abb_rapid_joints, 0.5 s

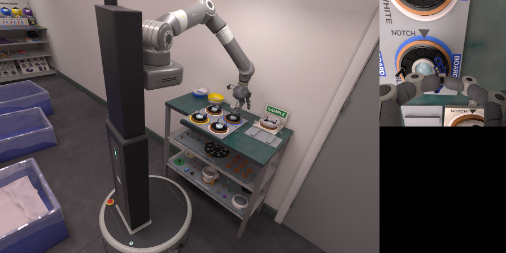R joints -24 71 -43 94 54 52 -77, 619 -74 63, 0 0 -100, 98 19 0, 5, tips 0 -16 158, 30 111 167, 0 12 159, -30 111 168. Torso joints 930. Base. Camera -406 -824 674, 55 65 -53, 79 -60 9
MoveAbsJ [-24.0,71.4,-42.8,94.2,54.3,51.6,-77.4], vmax, fine, tool0;
g_MoveTo 5.0;
Set_thumb [0.0,-16.1,157.5];
Set_index [30.3,111.2,167.2];
Set_middle [0.0,12.2,159.4];
Set_ring [-30.3,110.8,167.7];
Set_torso [929.6];
Set_base [0.0,0.0,0.0];

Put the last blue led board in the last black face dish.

MoveAbsJ [-23.0,73.4,-41.4,92.7,55.8,50.1,-77.3], vmax, fine, tool0;
g_MoveTo 1.5;
Set_thumb [0.0,-14.2,156.5];
Set_index [30.3,111.6,167.0];
Set_middle [0.0,10.5,158.9];
Set_ring [-30.3,110.7,167.8];
Set_base [0.1,0.0,0.0];
